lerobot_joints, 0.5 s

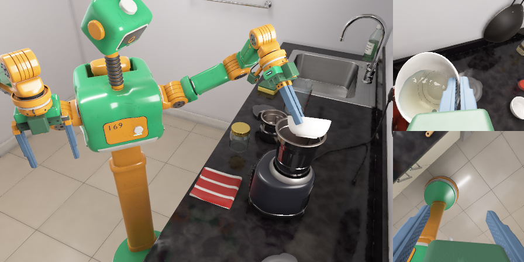R joints 156 21 -134 57 -35 115 -156, 337 -182 368, 0 0 -100, 0 -100 0, 80. L joints 153 64 -107 73 -90 88 -146, 442 389 409, 76 12 -64, 36 -90 26, 4. Torso joints 860. Camera 939 -58 855, -74 27 -62, 34 94 0
{"right_j1.pos": 156.1, "right_j2.pos": 20.5, "right_j3.pos": -133.9, "right_j4.pos": 56.7, "right_j5.pos": -34.6, "right_j6.pos": 115.3, "right_j7.pos": -155.6, "right_grip.pos": 100, "left_j1.pos": 152.5, "left_j2.pos": 63.8, "left_j3.pos": -106.6, "left_j4.pos": 73.2, "left_j5.pos": -89.9, "left_j6.pos": 87.9, "left_j7.pos": -145.7, "left_grip.pos": 5, "t1.pos": 860.3}

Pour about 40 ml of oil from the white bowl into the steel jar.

{"right_j1.pos": 156.1, "right_j2.pos": 20.5, "right_j3.pos": -133.9, "right_j4.pos": 56.8, "right_j5.pos": -34.6, "right_j6.pos": 115.2, "right_j7.pos": -155.6, "right_grip.pos": 100, "left_j1.pos": 154.4, "left_j2.pos": 72.8, "left_j3.pos": -104.0, "left_j4.pos": 81.5, "left_j5.pos": -90.5, "left_j6.pos": 83.9, "left_j7.pos": -141.8, "left_grip.pos": 0, "t1.pos": 860.4}
